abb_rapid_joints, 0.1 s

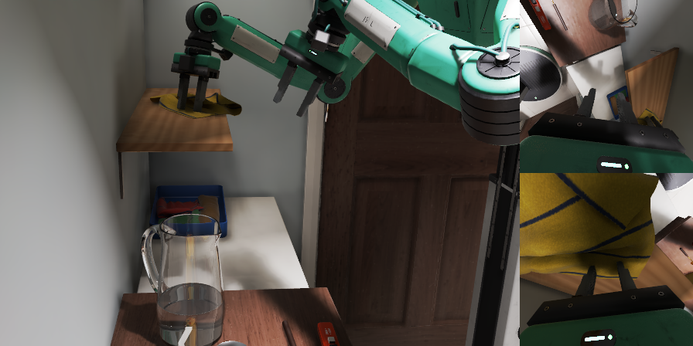R joints 32 8 -13 88 24 -105 -33, 665 -184 365, 17 20 -97, -77 64 0, 40. L joints 39 44 -55 133 44 -90 -48, 473 143 432, 37 -21 -91, 81 -41 43, 40. Torso joints 937. Base. Camera 640 1175 618, -10 -95 -30, -99 10 2
T_ROB_R: MoveAbsJ [32.3,8.0,-12.7,88.1,24.2,-105.4,-33.3], vmax, fine, tool0;
T_ROB_R: g_MoveTo 39.7;
T_ROB_L: MoveAbsJ [38.9,44.1,-54.6,132.6,43.6,-89.8,-47.9], vmax, fine, tool0;
T_ROB_L: g_MoveTo 40.4;
Set_torso [937.4];
Set_base [0.0,0.0,0.0];

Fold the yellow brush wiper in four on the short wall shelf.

T_ROB_R: MoveAbsJ [31.2,7.4,-14.1,89.8,24.6,-105.9,-33.9], vmax, fine, tool0;
T_ROB_R: g_MoveTo 39.8;
Set_base [0.0,-0.1,0.0];
